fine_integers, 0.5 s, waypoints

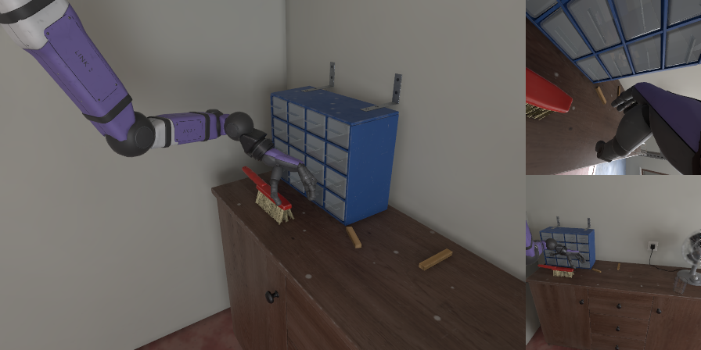R 483 -33 113, -16 -52 -84, 92 -38 6, 70, tips 15 5 122, 21 89 123, 4 90 123, -12 91 119, -28 91 104. Camera 50 -705 579, 41 80 -44, 88 -48 -5
48299,-3334,11342,22610,14915,-6155,6975,1498,514,12212,2110,8944,12253,414,9033,12305,-1216,9117,11929,-2761,9071,10364

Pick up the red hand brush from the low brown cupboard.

49433,6278,11711,20362,16478,-6573,6694,1499,624,12213,2110,8844,12253,415,8789,12305,-1213,8847,11927,-2762,8967,10366
